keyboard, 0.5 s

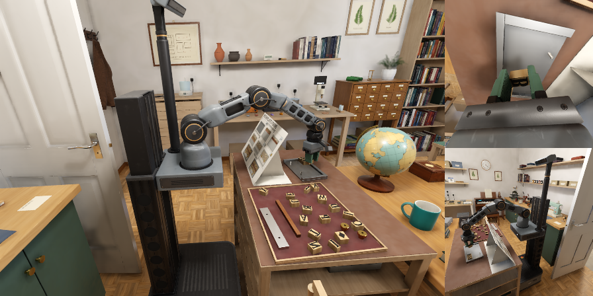R 449 491 1010, 0 100 -1, -87 0 -50, 33. Base. Camera 574, -1 38 93, 100 3 0

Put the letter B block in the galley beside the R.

> d5 f9 w43 e18 x6
